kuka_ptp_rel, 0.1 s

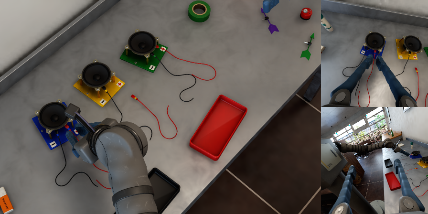R joints 3 38 22 116 -88 107 -74, 388 -250 1095, 9 99 -8, 97 -10 -23, 124. L joints 56 30 -66 85 -162 69 19, 724 126 855, 63 -18 -76, -28 -96 0, 11. Camera 335 503 1950, 20 -43 -88, -88 -48 3

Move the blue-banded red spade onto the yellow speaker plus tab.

L: PTP_REL {A1 -0.01, A2 -0.33, A3 0.02, A4 -0.61, A5 0.08, A6 -0.31, A7 -0.12}
